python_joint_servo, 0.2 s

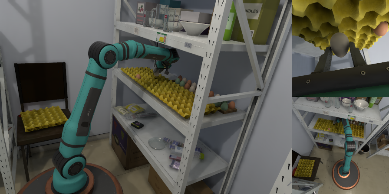R joints 59 15 84 46 73 -85, 600 -599 1003, 68 19 -70, -27 96 0, 40. Base. Camera -827 -140 1410, 89 -24 -39, -22 -97 10
arm.servo_j([1.029, 0.260, 1.464, 0.800, 1.268, -1.492])
arm.gripper.move(0.040)
base.move(0.000, 0.000, 0.000)

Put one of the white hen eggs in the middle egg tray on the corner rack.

arm.servo_j([0.997, 0.165, 1.587, 0.802, 1.230, -1.489])
arm.gripper.move(0.038)
